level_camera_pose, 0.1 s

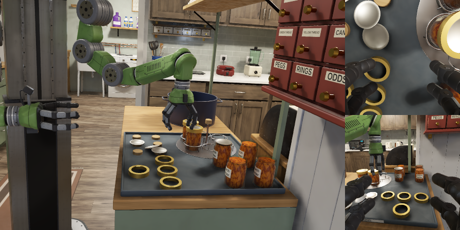R -286 258 858, 96 0 27, 27 0 -96, 81, tips 18 -49 147, 18 48 147, -18 48 147, -18 -49 147. L 50 343 1094, 1 100 0, 95 -1 31, 72, tips 18 44 146, 18 -44 146, -18 -44 147, -18 44 147. Base. Camera 485, 2 27 96, 100 -7 0
R428565464596500527527500404081t500500500i500500500m500500500r500500500 L513586524501600500595499531072t500500500i500500500m500500500r500500500 B500500500

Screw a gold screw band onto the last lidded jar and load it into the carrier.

R429565464596500527527500404082i500501500m500501500 L506595515500600500584500553072i500499500
